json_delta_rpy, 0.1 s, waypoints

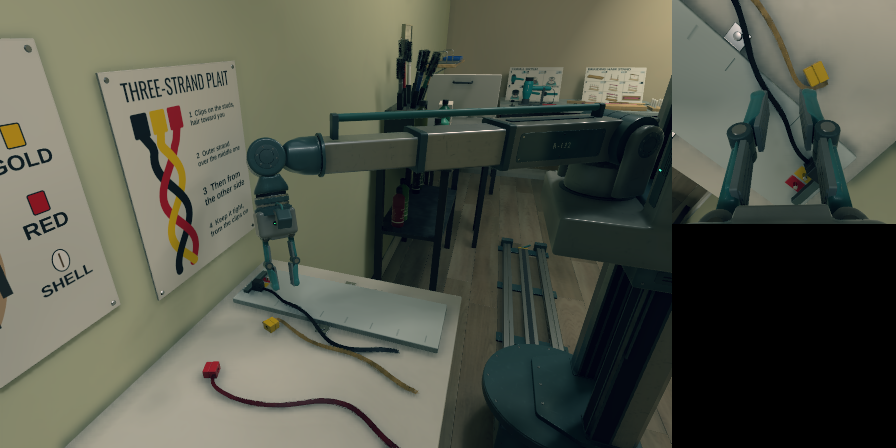R 636 537 866, -24 27 -93, 72 70 2, 26. Base. Camera 314 1060 1271, 34 -83 -43, -93 -37 -2

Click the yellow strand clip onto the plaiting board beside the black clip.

{"arm": {"position": {"x": -28.8, "y": 36.4, "z": -30.9}, "rotation": {"roll": -15.8, "pitch": -13.1, "yaw": 24.4}, "grip": 0.21}, "base": {"forward": 0.0, "left": -0.3, "turn_left": 0.0}}
